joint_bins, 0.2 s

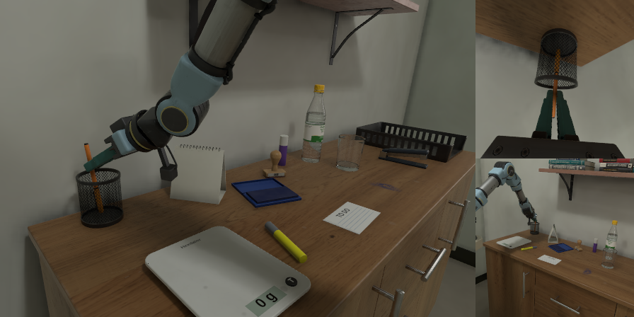R joints 14 48 0 96 -31 -24 21, 917 -266 117, 85 1 -53, -1 100 0, 7. Torso joints 707. Camera 439 144 324, 37 -88 -30, -91 -40 5

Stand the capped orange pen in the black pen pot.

127 131 127 127 130 126 126 0 128
